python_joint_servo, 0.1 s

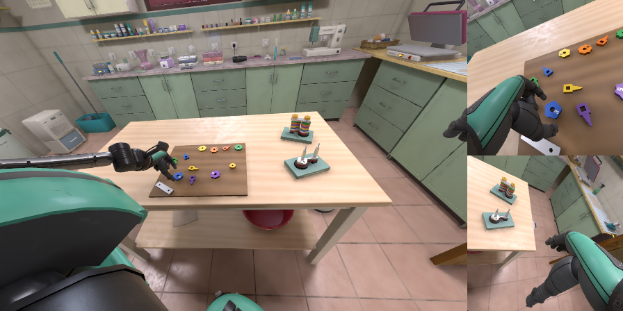R joints 106 47 -62 125 -102 106 -108, 417 -107 1144, 0 0 -100, 100 0 0, 96, tips 15 -12 123, 21 106 124, 4 106 125, -13 107 122, -28 104 102. L joints 73 122 -96 126 45 -31 84, 333 517 853, 18 -18 -97, -71 -71 0, 33, tips 15 -14 125, 15 -80 126, 6 -43 74, -9 -40 66, -21 -39 60. Torso joints 233. Base. Head 34 34. Camera 133 50 1292, 60 46 -65, 56 -83 -8
right.servo_j([1.853, 0.812, -1.076, 2.190, -1.787, 1.854, -1.878])
right.gripper.move(0.096)
right.move_thumb(0.015, -0.012, 0.123)
right.move_index(0.021, 0.106, 0.124)
right.move_middle(0.004, 0.106, 0.125)
right.move_ring(-0.013, 0.107, 0.122)
right.move_little(-0.028, 0.104, 0.102)
left.servo_j([1.269, 2.136, -1.672, 2.207, 0.787, -0.543, 1.462])
left.gripper.move(0.033)
left.move_thumb(0.015, -0.014, 0.125)
left.move_index(0.015, -0.080, 0.126)
left.move_middle(0.006, -0.043, 0.074)
left.move_ring(-0.009, -0.040, 0.066)
left.move_little(-0.021, -0.039, 0.060)
torso.move(0.233)
base.move(0.000, 0.000, 0.000)
head.move(0.597, 0.601)

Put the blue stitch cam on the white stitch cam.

left.servo_j([1.261, 2.142, -1.674, 2.200, 0.792, -0.523, 1.447])
left.move_middle(0.006, -0.043, 0.075)
left.move_ring(-0.010, -0.040, 0.066)
left.move_little(-0.021, -0.039, 0.059)
